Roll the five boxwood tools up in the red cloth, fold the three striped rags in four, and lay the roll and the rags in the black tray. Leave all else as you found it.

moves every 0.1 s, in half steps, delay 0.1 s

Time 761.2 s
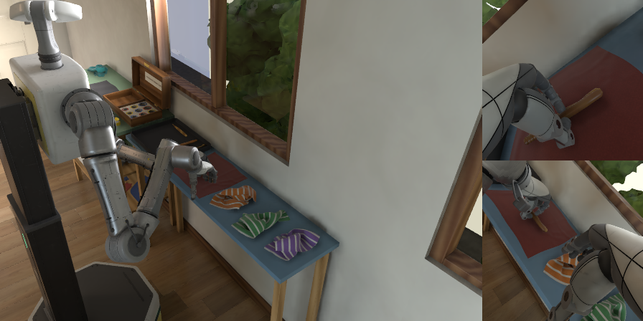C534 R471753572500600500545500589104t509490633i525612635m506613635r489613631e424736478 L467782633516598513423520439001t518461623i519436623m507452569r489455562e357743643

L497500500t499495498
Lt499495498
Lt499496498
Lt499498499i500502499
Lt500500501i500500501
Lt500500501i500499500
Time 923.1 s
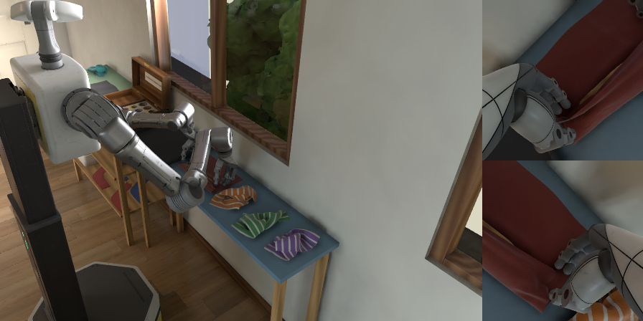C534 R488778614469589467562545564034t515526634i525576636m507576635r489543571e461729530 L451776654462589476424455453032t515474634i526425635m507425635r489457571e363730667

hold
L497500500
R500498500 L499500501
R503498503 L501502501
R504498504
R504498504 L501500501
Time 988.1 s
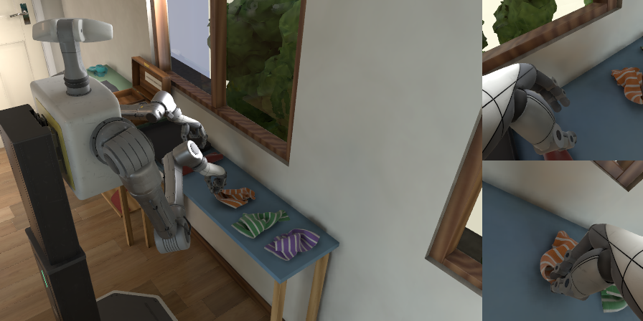C534 R484770590501600500596499528000t516539636i526553635m508554636r489546560e454748500 L461748636513594468408500461040t514477634i526421635m507421635r489456571e343714648

Rt502519494
Rt502519494
Rt502519494
Rt502519494
Rt502519494
Rt502519494
R501496499500498500500t502519494
R501490499500496500500t502519494
R504482501501492499500t502519494
R507476501501490496500t502519494
R509470502501488496500t502519494
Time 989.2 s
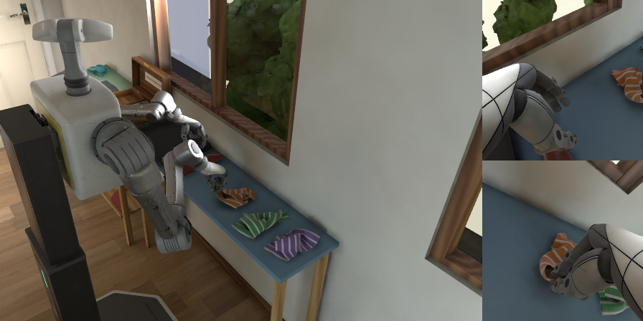C534 R485768591501600500595499530000t516539636i526553635m508554636r489546560e455747500 L461748636513594468408500461040t514477634i526421635m507421635r489456571e343714648

R509464505503486497500t502519494
R509460505503484497500t502519494
R509458505501482496500t502519494e534490501
R512458505501482496500t502519494
R512458505503482497500t502519494
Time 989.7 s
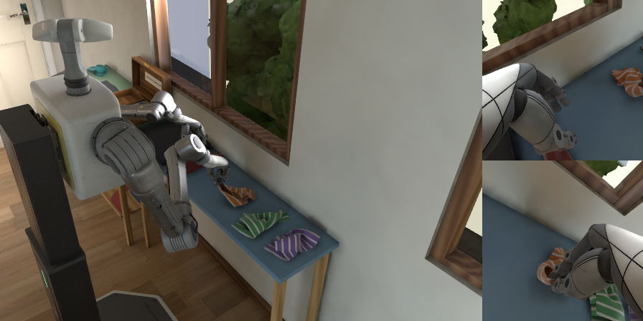C534 R487759592505600502590495543000t516539636i526553635m508554636r489546560e461746500 L461748636514594468408500461040t514477634i526421635m507421635r489456571e342714648

R512458505504484496500t502519494
R509460505504484496500t502519494
R509460505503484497500t502519494
R509460505503486497500t502519494e533486505
R510460504503486497500t502519494e550478501
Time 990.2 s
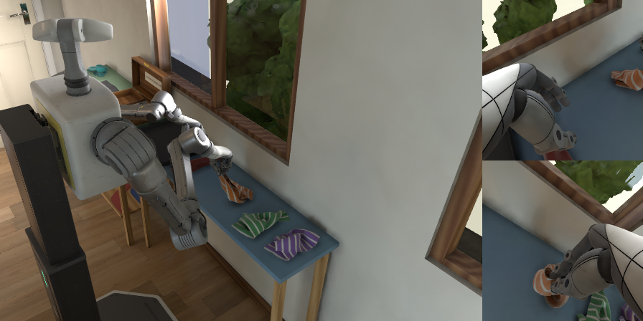C534 R490749595508600505582491556000t516539636i526553635m508553636r489546560e468743501 L461748636514594468408500461040t514477634i526421635m507421635r489456571e342714648

R510460504503486497500t502519494e558474498
R510458504503484497500t502519494e550476501
R509456505503484497500t502519494e536480505
R509456505503486497500t502519495e529484507
R509456505504486498500t502519495
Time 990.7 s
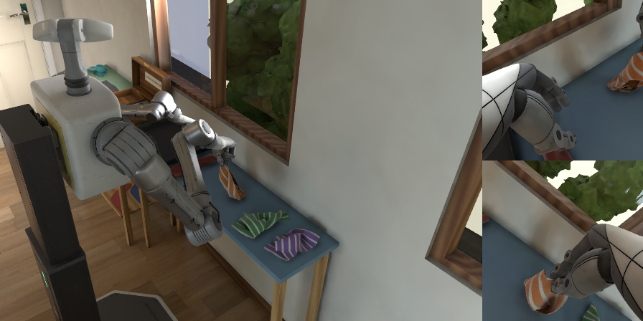C534 R493738597510599508574487566000t516539636i526552635m508553636r489546560e480738501 L461748636513594468408500461040t514477634i526421635m507421635r489456571e342714648

R510458504504486498500t502519494
R509458502503488497500t502519494
R507460501503490497500t502519494
R506460502503490497500t502519494
R504462501503490497500t502519494
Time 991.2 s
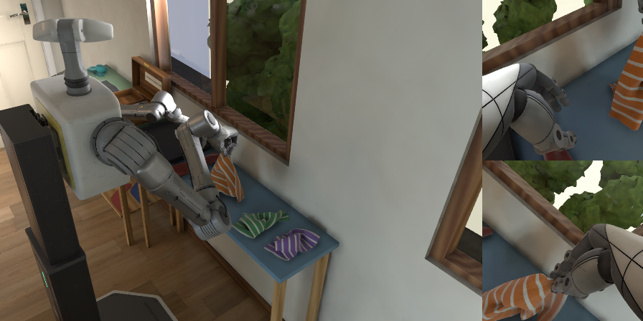C534 R496727598511599512566484574000t516539636i526553635m508554637r489546560e485734504 L461748636513594468408500461040t514477634i526421635m507421635r489456571e342714648

R504460501501490499500t502519494
R506458500503490500500t502519494
R504458498503492500500t502519494
R504456498501492499500t502519494
R503458500501492499500t502519494e525476514
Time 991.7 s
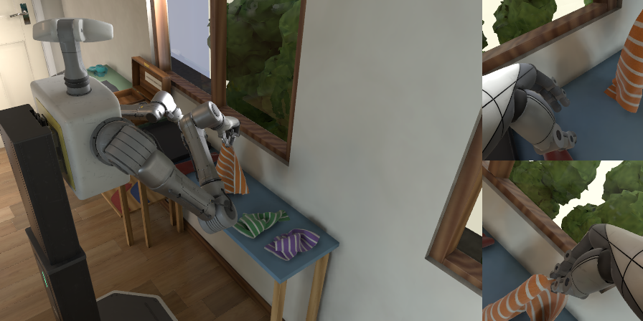C534 R497717599511598515559481579000t516539636i526553635m508554637r489546560e490730506 L461748636513594468408500461040t514477634i526421635m507421635r489456571e342714648

R503460500501492499500t502519494
R503464500501494499500t502519494
R501468499503494500500t502519494
R501472499t502519494
R501480499t502519494
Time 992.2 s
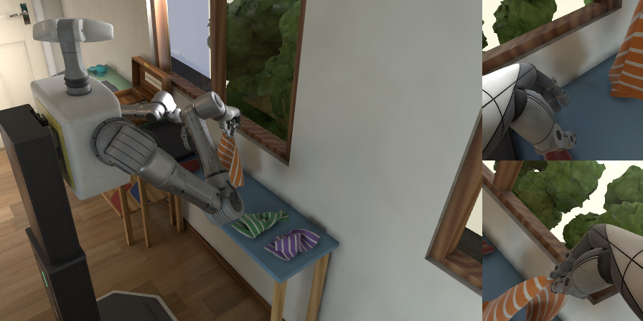C534 R498708600511598517553480582000t516539636i526552635m508554637r489546560e495725510 L461748636513594468408500461040t514477634i526421635m507421635r489456571e342714648

R500486497500498500500t502519494
Rt502519494
Rt502519494
Rt502519494
Rt502519494
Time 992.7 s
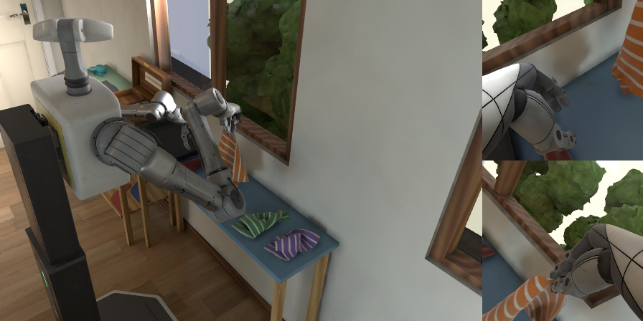C534 R498705600511598517552480583000t516539636i526552635m508554637r489546560e496723511 L461748636513594468408500461040t514477634i526421635m507421635r489456571e342714648

Rt502519494
Rt502519494
Rt502519494
Rt502519494
R500498497t502519494
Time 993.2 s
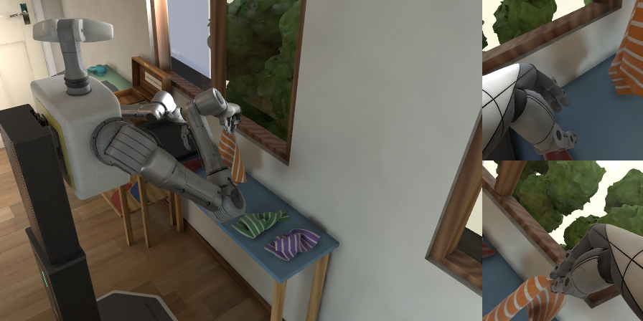C534 R498705600511598517552480583000t516539636i526552635m508554637r489546560e496723511 L461748636513594468408500461040t514477634i526421635m507421635r489456571e342714648

Rt502519494
Rt502519494
Rt502519494
Rt502519494
Rt502519494
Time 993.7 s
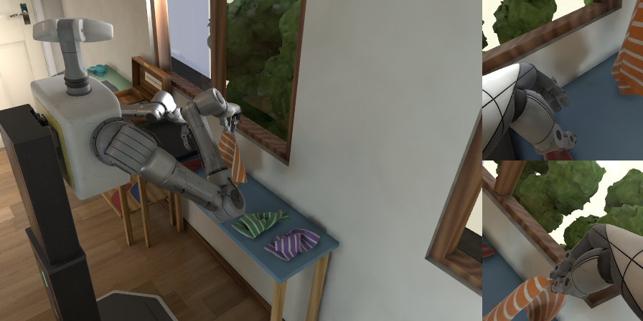C534 R498705600511598517552480583000t516539636i526552635m508554637r489546560e496723511 L461748636513594468408500461040t514477634i526421635m507421635r489456571e342714648

Rt502519494
Rt502519494
Rt502519494
Rt502519494
Rt502519494
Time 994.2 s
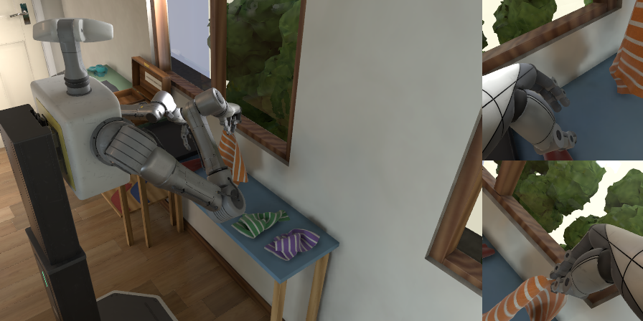C534 R498705600511598517552480583000t516539636i526552635m508554637r489546560e496723511 L461748636513594468408500461040t514477634i526421635m507421635r489456571e342714648

Rt502519494
Rt502519494
Rt502519494
Rt502519494
Rt502519494
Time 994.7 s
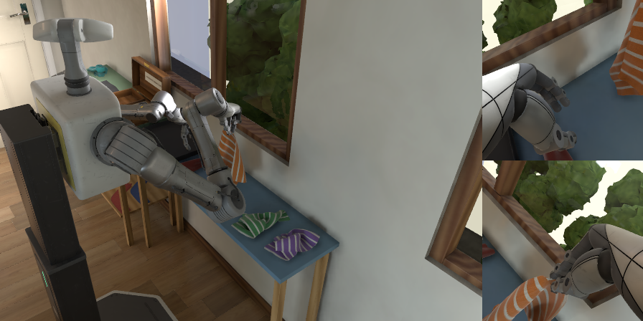C534 R498705600511598517552480583000t516539636i526552635m508554637r489546560e496723511 L461748636513594468408500461040t514477634i526421635m507421635r489456571e342714648

Rt502519494
Rt502519494
Rt502519494
Rt502519494
Rt502519494
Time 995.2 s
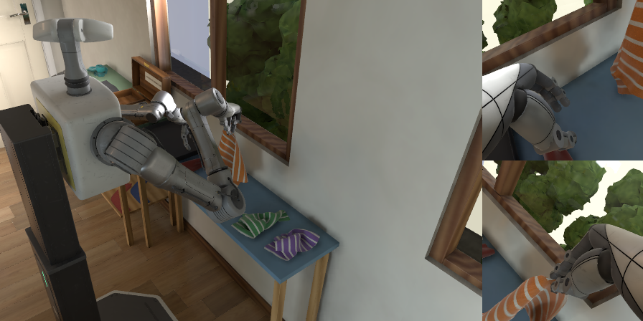C534 R498705600511598517552480583000t516539636i526552635m508554637r489546560e496723511 L461748636513594468408500461040t514477634i526421635m507421635r489456571e342714648

Rt502519494
Rt502519494
Rt502519494
Rt502519494
Rt502519494
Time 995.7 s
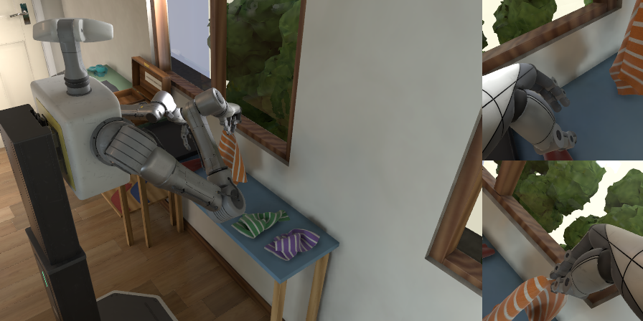C534 R498705600511598517552480583000t516539636i526552635m508554637r489546560e496723511 L461748636513594468408500461040t514477634i526421635m507421635r489456571e342714648

Rt502519494
Rt502519494
Rt502519494
Rt502519494
Rt502519494
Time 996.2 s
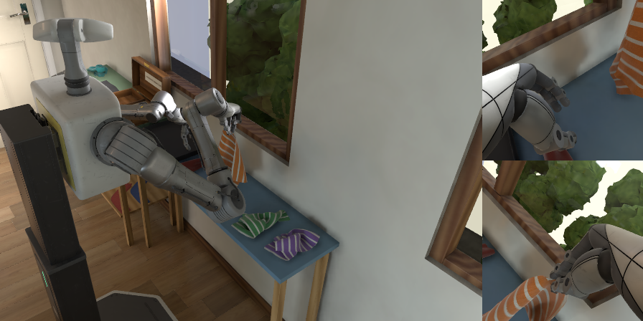C534 R498705600511598517552480583000t516539636i526552635m508554637r489546560e496723511 L461748636513594468408500461040t514477634i526421635m507421635r489456571e342714648

Rt502519494
Rt502519494
Rt502519494
Rt502519494
Rt502519494
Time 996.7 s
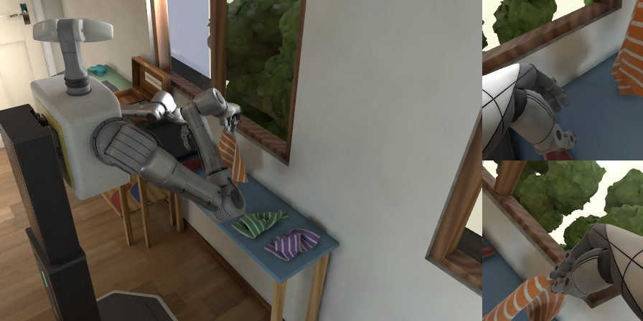C534 R498705600511598517552480583000t516539636i526552635m508554637r489546560e496723511 L461748636513594468408500461040t514477634i526421635m507421635r489456571e342714648

Rt502519494
Rt502519494
Rt502519494
Rt502519494
Rt502519494
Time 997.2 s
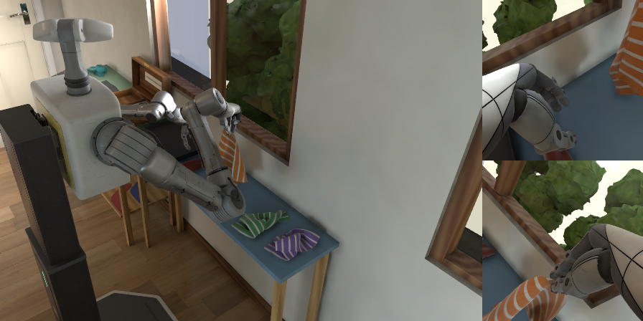C534 R498705600511598517552480583000t516539636i526552635m508554637r489546560e496723511 L461748636513594468408500461040t514477634i526421635m507421635r489456571e342714648

Rt502519494
Rt502519494
Rt502519494
Rt502519494
Rt502519494
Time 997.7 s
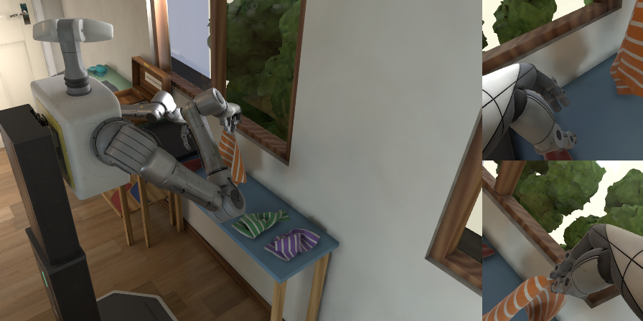C534 R498705600511598517552480583000t516539636i526552635m508554637r489546560e496723511 L461748636513594468408500461040t514477634i526421635m507421635r489456571e342714648

Rt502519494
Rt502519494
Rt502519494
Rt502519494
Rt502519494
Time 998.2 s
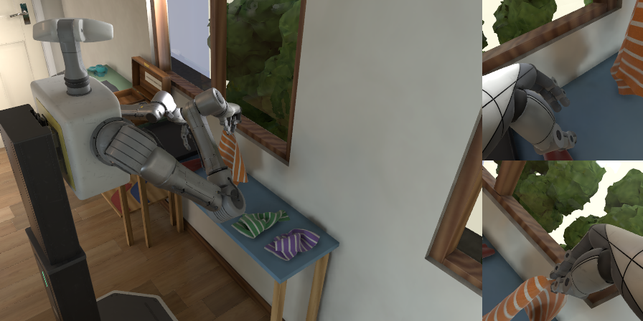C534 R498705600511598517552480583000t516539636i526552635m508554637r489546560e496723511 L461748636513594468408500461040t514477634i526421635m507421635r489456571e342714648

Rt502519494 Li500501500
Rt502519494 L504496496499502499500t501496500i500504500m500504500
Rt502519494 L510494495496506499500t500497500i500502500m500501500
Rt502519494 L520492496493514499500t500501500
Rt502519494 L530490497490522499500t500499500i500501500m500502500
Rt502519494 L539488495486528498500t500497500i499502500r500500499
Rt502519494 L545486492483530495500t500501500i500501500m499500500r500501500
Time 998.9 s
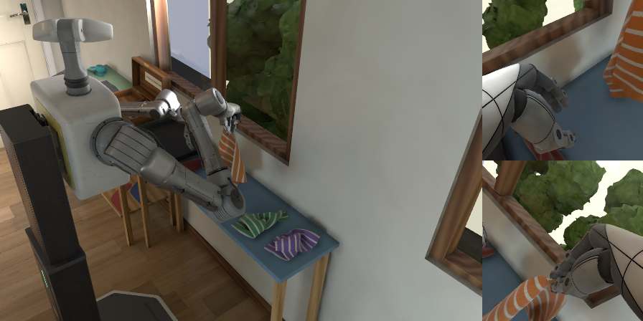C534 R498705600511598517552480583000t516539636i526552635m508554637r489546560e496723511 L465747635511592463405499470036t514476634i526424635m507423635r489456571e346711652

Rt502519494 L547484489483532495500t500501500m499500500r500501500
Rt502519494 L547484486481534497500t500499500m500501500r500500501
Rt502519494 L546486484483532498500r500499500
Rt502519494 L540488482483528498500t500498500
Rt502519494 L533492478484524500500
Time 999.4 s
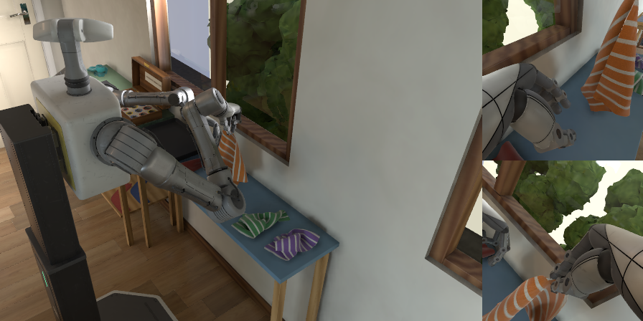C534 R498705600511598517552480583000t516539636i526552635m508554637r489546560e496723511 L476743632500585447400499499032t515474634i526425635m507425635r489457572e362704658

Rt502519494 L531496474487522499500
Rt502519494 L531496471489522501500
Rt502519494 L534496468489522504500
Rt502519494 L532498467489522504500
Rt502519494 L532500467489522504500
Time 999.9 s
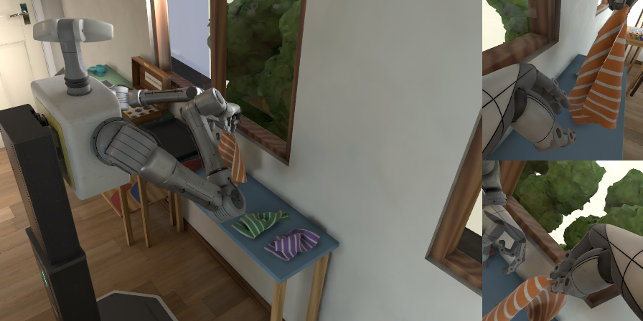C534 R498705600511598517552480583000t516539636i526552635m508554637r489546560e496723511 L485742626487577438402500520032t515473634i526425635m507426635r489456571e379704656

Rt502519494 L528498469490518502500
Rt502519494 L524496470493516502500
Rt502519494 L517498478495512503500
Rt502519494 L513498485496508502500
Rt502519494 L505498491
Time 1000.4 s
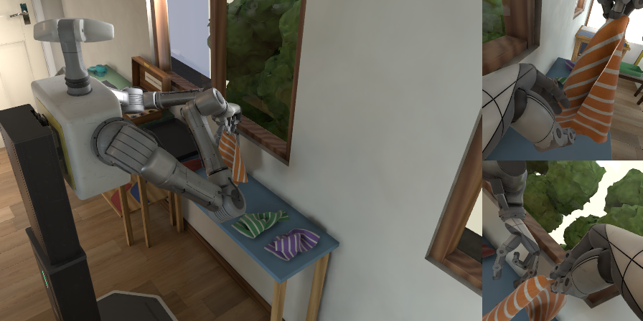C534 R498705600511598517552480583000t516539636i526552635m508554637r489546560e496723511 L491742619475571435407500536032t515473634i526425635m507426635r489456571e394704652

Rt502519494
Rt502519494
Rt502519494 L499498499500500500500
Rt502519494
Rt502519494
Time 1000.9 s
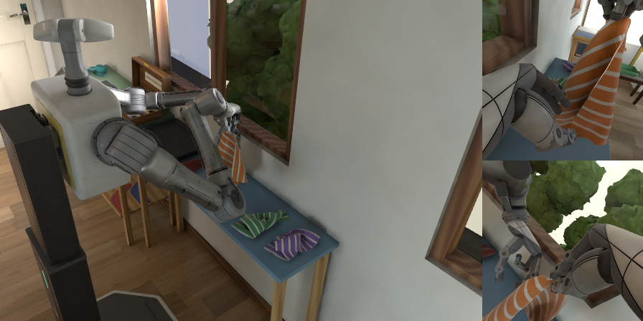C534 R498705600511598517552480583000t516539636i526552635m508554637r489546560e496723511 L492742618474571434407500537032t515473634i526425635m507426635r489456571e395704651

Rt502519494 L500500494
Rt502519494 L501502490
Rt502519494 L502508483
Rt502519494 L501510477
Rt502519494 L500512476
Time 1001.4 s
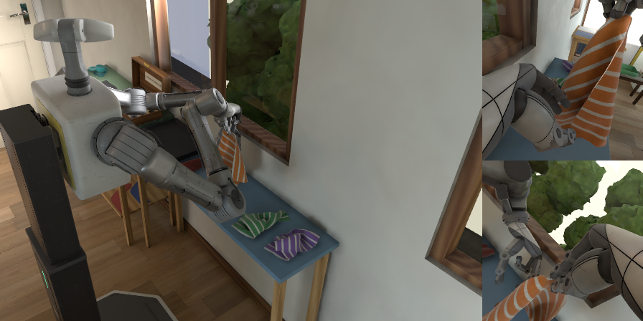C534 R498705600511598517552480583000t516539636i526552635m508554637r489546560e496723511 L492743616474571434407500538032t515473634i526425635m507426635r489456571e396705650

Rt502519494 L499512477
Rt502519494 L496514480
Rt502519494 L492514482
Rt502519494 L489514485
Rt502519494 L489514485
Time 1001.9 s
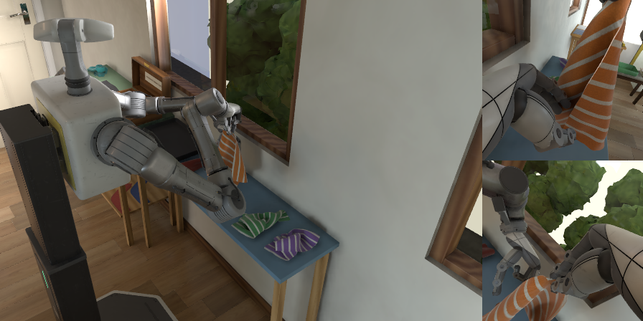C534 R498705600511598517552480583000t516539636i526552635m508554637r489546560e496723511 L492747611474571434407500537032t515473634i526425635m507426635r489456571e395708649

Rt502519494 L489512485
Rt502519494 L488512487
Rt502519494 L490510491
Rt502519494 L494506492
Rt502519494 L497502495
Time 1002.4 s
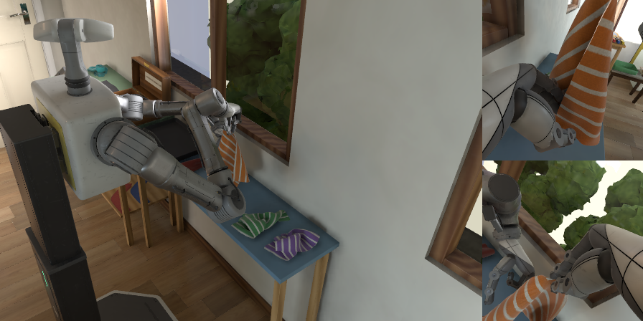C534 R498705600511598517552480583000t516539636i526552635m508554637r489546560e496723511 L490751608474571434407500537032t515473634i526425635m507426635r489456571e392710648

Rt502519494
Rt502519494
Rt502519494
Rt502519494
Rt502519494
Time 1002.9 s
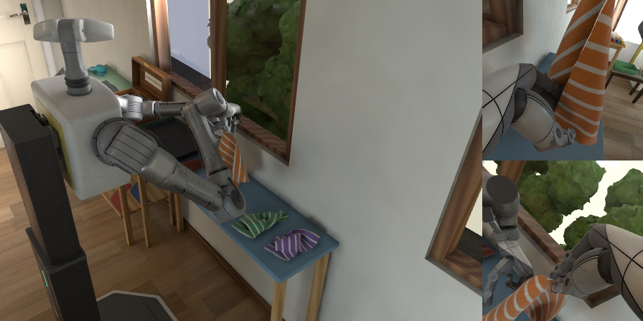C534 R498705600511598517552480583000t516539636i526552635m508554637r489546560e496723511 L489751608474571434407500537032t515473634i526425635m507426635r489456571e392711648

Rt502519494
Rt502519494
Rt502519494
Rt502519494
Rt502519494
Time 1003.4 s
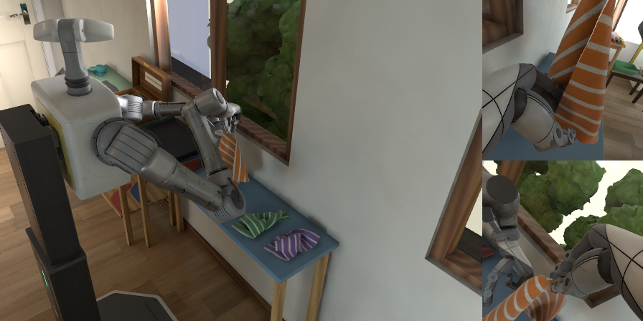C534 R498705600511598517552480583000t516539636i526552635m508554637r489546560e496723511 L489751608474571434407500537032t515473634i526425635m507426635r489456571e392711648

Rt502519494
Rt502519494
Rt502519494
Rt502519494
Rt502519494
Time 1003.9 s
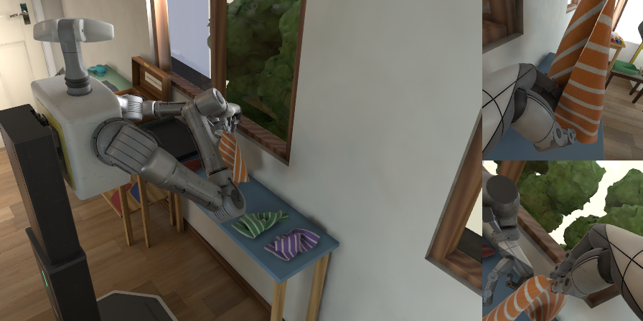C534 R498705600511598517552480583000t516539636i526552635m508554637r489546560e496723511 L489751608474571434407500537032t515473634i526425635m507426635r489456571e392711648

Rt502519494
Rt502519494
Rt502519494
Rt502519494
Rt502519494 Lt500497500i500504500m500503500
Rt502519494 Lt501496500i500505500m500504500
Rt502519494 Lt501496500i500505500m500505500
Rt502519494 Lt501496500i500505500m500505500
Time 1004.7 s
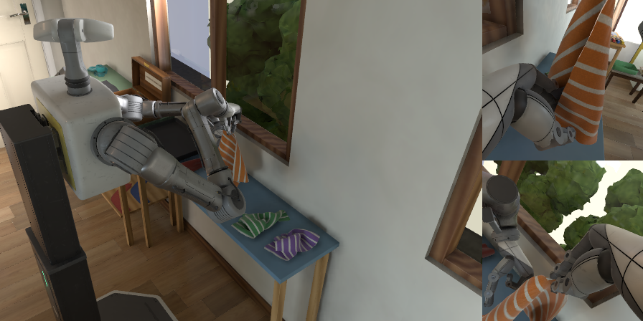C534 R498705600511598517552480583000t516539636i526552635m508554637r489546560e496723511 L489751608474571434407500537025t515470634i526429635m507429635r489456571e392711648

Rt502519494 Lt501497500i500505500m500505500
Rt502519494 Lt501497500i500505500m500505500
Rt502519494 Lt501496500i500506500m500505500
Rt502519494 Li500506500m500505500
Rt502519494 Lt501496500i500506500m500505500
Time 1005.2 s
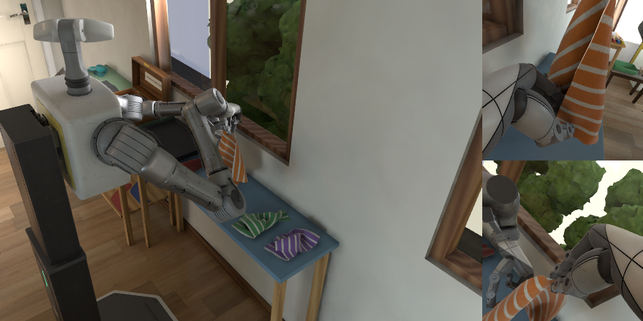C534 R498705600511598517552480583000t516539636i526552635m508554637r489546560e496723511 L489751608474571434407500537012t516465634i526437636m507437635r489456571e392711648

Rt502519494 Lt501496500i500506500m500505500
Rt502519494 Li500506500m500505500
Rt502519494 Lt501496500i499506499m500505500
Rt502519494 Li499506499m500505500
Rt502519494 Lt501496500m500505500
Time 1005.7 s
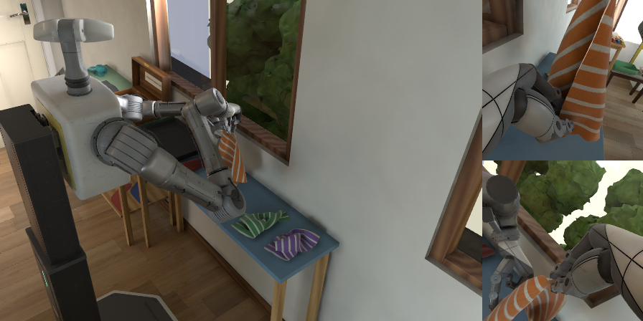C534 R498705600511598517552480583000t516539636i526552635m508554637r489546560e496723511 L489751608474571434407500537000t517460634i526445636m507444636r489456571e392711648

Rt502519494 Lt501495500m500505499
Rt502519494 Lt500497500i500502500m500502499
Rt502519494 Lt501493498i499504499m499505498r500500499
Rt502519494 Lt501488496i498507497m499508496r500500497
Rt502519494 Lt502485495i497507497m499509496
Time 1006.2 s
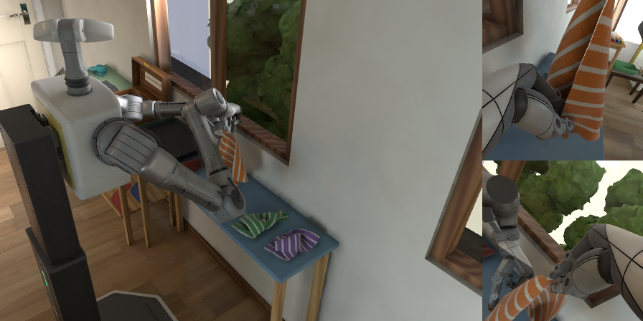C534 R498705600511598517552480583000t516539636i526552635m508554637r489546560e496723511 L489751608474571434407500537000t517461635i526447636m507446637r489456571e392711648

Rt502519494 Lt502485495r500500497
Rt502519494 Lt502485495r500500497
Rt502519494 Lt502485495r500500497
Rt502519494 Lt502485495r500500497
Rt502519494 Lt502485495r500499497
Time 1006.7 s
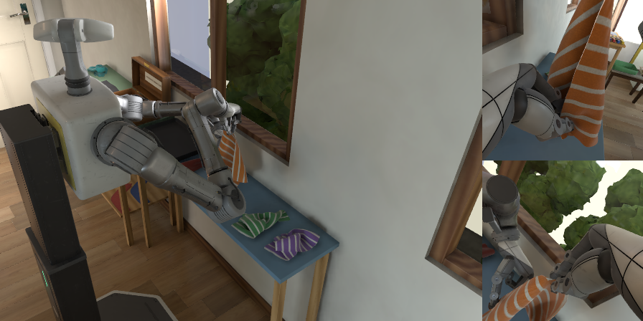C534 R498705600511598517552480583000t516539636i526553635m508554637r489546560e496723511 L489751608474571434407500537000t517460635i525447635m508447636r489456566e392711648

Rt502519494 Lt502485495r500499497
Rt502519494 Lt502485495r500499497
Rt502519494 Lt502485495
Rt502519494 Lt502485495r500499498
Rt502519494 Lt502485495
Rt502519494 Lt502485495r499499499
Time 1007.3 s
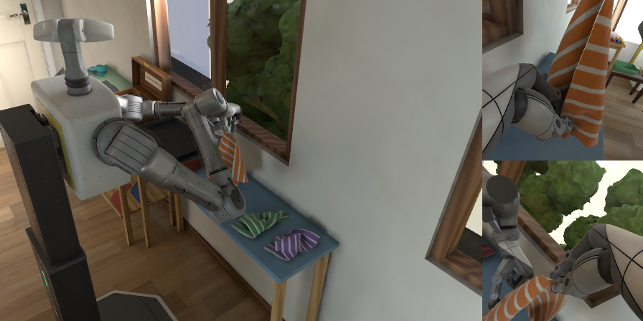C534 R498705600511598517552480583000t516539636i526553635m508554637r489546560e496723511 L489751608474571434407500537000t517460635i525447635m508447636r489454561e392711648

Rt502519494 Lt502485495
Rt502519494 Lt502485495
Rt502519494 Lt502485495
Rt502519494 Lt502485495
Rt502519494 Lt502485495
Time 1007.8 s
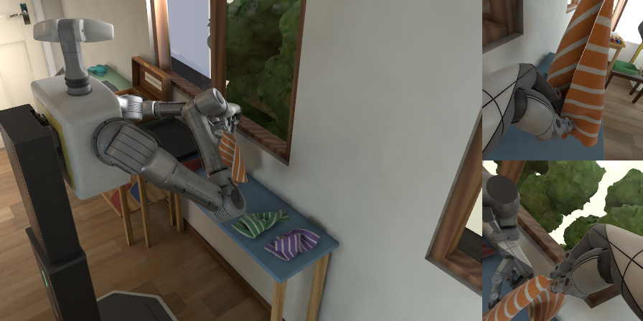C534 R498705600511598517552480583000t516539636i526553635m508554637r489546560e496723511 L489751608474571434407500537000t517460635i525447635m508447636r488454560e392711648

Rt502519494 Lt502485495
Rt502519494 Lt502485495
Rt502519494 Lt502485495
Rt502519494 Lt502485495
Rt502519494 Lt502485495
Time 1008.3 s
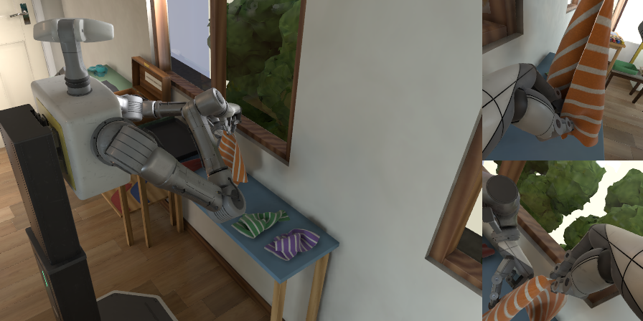C534 R498705600511598517552480583000t516539636i526553635m508554637r489546560e496723511 L489751608474571434407500537000t517460635i525447635m508447636r488454560e392711648

Rt502519494 Lt502485495
R500500497t502519494 L497498500503500500500t502485495
R503502500t502519494 L495496506506496500500t502485495
R504502501501500501500t502519494 L494494513507492498500t502485495
R504504501503500503500t502519494 L491494519510490498500t502485495
R507504501503502503500t502519494 L489494522513490498500t502485495
R507506501503502503500t502519494 L487492523514488499500t502485495
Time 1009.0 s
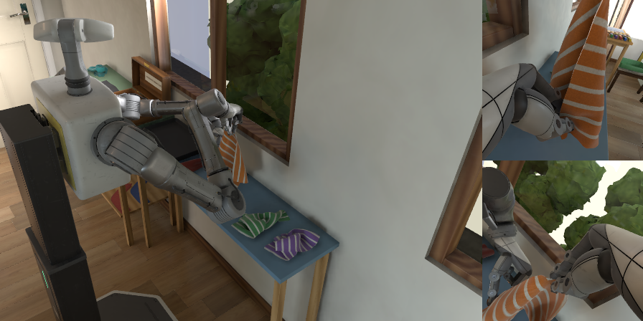C534 R499706601510598518552480583000t516539636i526552635m508554637r489546560e495724511 L488751611477574437406499533000t517460635i525447635m508447636r488454560e389710649

R509506502502502504500t502519494 L489490525515488498500t502485495
R509508502503500505500t502519494 L490488526515486498500t502485495
R510508504504500504500t502519494 L489486528515486498500t502485495e473482519
R511508502504502504500t502519494 L488486529518484497500t502485495
R513508503503502505500t502519494 L490484529520484496500t502485495
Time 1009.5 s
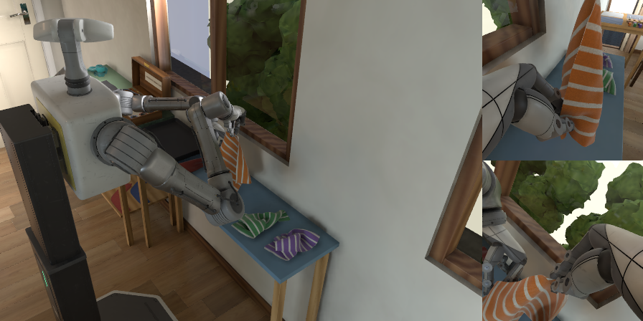C534 R501708602506598520554480582000t516539636i526552635m508554637r489546560e494725509 L486749619485582445402497522000t517460635i525447635m508447636r488454560e381707654

R512510505503502505500t502519494 L490482529520484496500t502485495
R512510505503502505500t502519494 L492480530518482497500t502485495
R513510503503502505500t502519494 L492480530521482497500t502485495
R513510503504502504500t502519494 L493478529521482497500t502485495
R513512503504502504500t502519494 L493476526521482497500t502486495
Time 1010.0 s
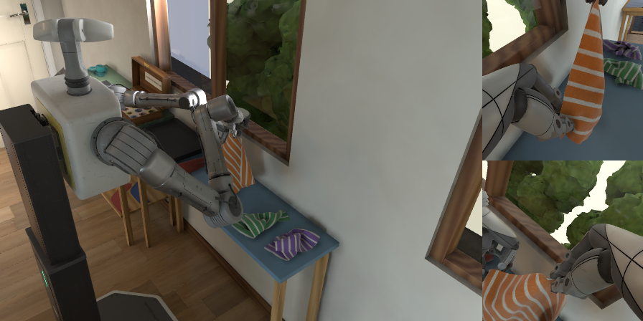C534 R505711604501597523556481580000t516539636i526552635m508554637r489546560e493726508 L484745628495591459400497505000t517460635i525447635m508447636r488454560e373703657

R513512503505502507500t502519494 L494474524521480497500t502486495
R513510503505502507500t502519494 L494472524522480496500t502485495
R514510505503502505500t502519494 L497470524522482496500t502485496
R514510505504502504500t502519494 L499472523521482497500t502485496
R513510503504502504500t502519494 L500472521521482497500t502485495
